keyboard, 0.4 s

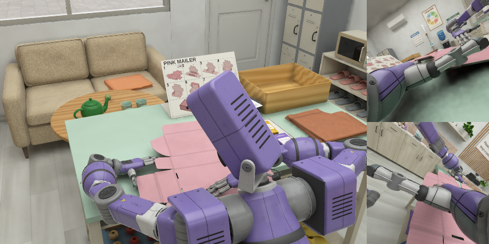R 179 886 1004, -13 99 -1, -98 -13 -14, 96, tips 122 1 31, 27 142 99, 3 149 106, -18 141 102. L -153 897 1138, 49 87 11, -74 48 -47, 96, tips 122 -3 26, 27 -141 99, 4 -151 105, -17 -142 100. Base. Camera 1679, 0 48 88, 100 1 0

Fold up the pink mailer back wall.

R> a11 r23 w6 e4 middle 4 3 -2 ring 1 5 -5 L> d1 thumb 1 -1 -2 index -1 4 5
